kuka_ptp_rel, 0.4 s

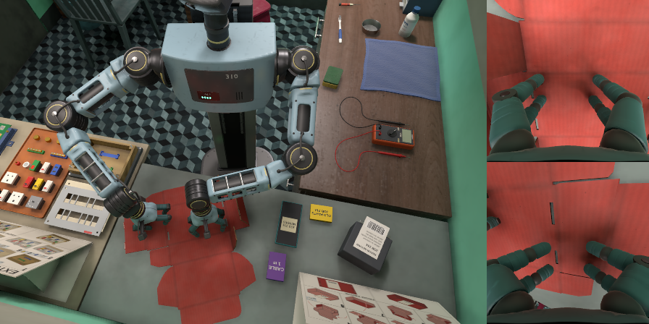R joints 65 61 -86 103 -94 69 -64, 438 -228 815, -5 23 -97, 24 -94 -23, 43, tips 19 -28 113, 19 31 114, -19 31 114, -19 -28 113. L joints 67 4 -88 80 -121 87 1, 455 -51 820, 13 4 -99, 25 -97 0, 69, tips 19 43 131, 19 -42 131, -19 -43 131, -19 42 131. Torso joints 687. Base. Camera 748 104 1834, -47 -4 -88, -3 100 -3

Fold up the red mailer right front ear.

R: PTP_REL {A1 -2.80, A2 13.30, A3 -0.11, A4 10.31, A5 0.36, A6 -2.66, A7 -3.11}
R: GRIP(40.6)
R: SET_index({index_x 0.0, index_y -2.3, index_z -1.5})
R: SET_middle({middle_x 0.0, middle_y -3.3, middle_z -1.8})
L: PTP_REL {A1 -0.11, A2 -0.14, A3 -0.08, A4 -0.70, A5 0.05, A6 -0.36, A7 -0.44}
